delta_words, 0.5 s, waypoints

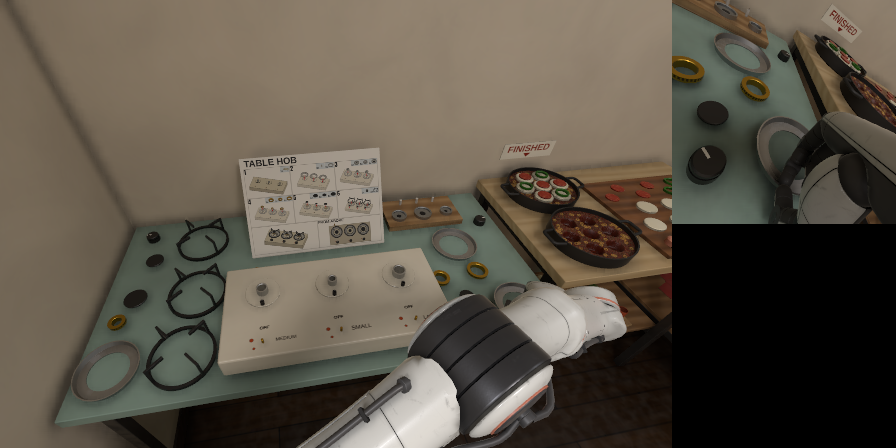R 479 761 455, 1 100 0, 38 0 92, 0, tips 24 55 154, 26 75 157, 9 61 91, -14 59 82, -31 59 74. Base. Camera 762, 0 67 74, 100 0 0

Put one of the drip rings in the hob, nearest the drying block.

R up 14 cw 1t501510496i501490495m500503498r499503497l500501499
